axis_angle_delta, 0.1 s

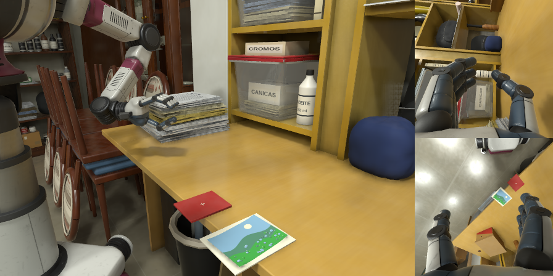R 453 -188 464, 0 0 -100, 0 100 0, 126, tips 0 -75 145, 23 74 147, 0 74 147, -23 74 147. L 362 310 167, 100 -4 1, 1 0 -100, 28, tips 0 24 145, 23 -22 147, 0 -22 146, -23 -22 147. Camera 631 -498 362, -18 93 -32, 98 18 -2

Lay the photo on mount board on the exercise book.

right position: 0.0 0.0 0.0
left position: 2.3 -4.6 -1.0; rotation: -0.54 0.74 0.41 0.6; thumb: 0.0 0.0 0.0; index: 0.0 0.0 0.0; middle: 0.0 0.0 0.0; ring: 0.0 0.0 0.0
